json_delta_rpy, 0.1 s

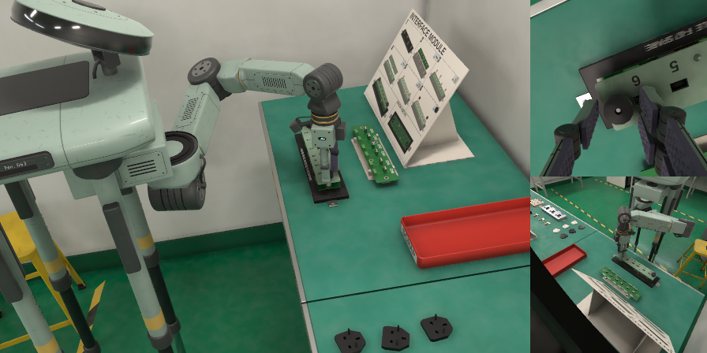R 595 49 74, 0 0 -100, 49 87 0, 38. Base. Camera 252 -1074 939, 13 79 -59, 96 -24 -11

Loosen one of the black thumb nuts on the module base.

{}
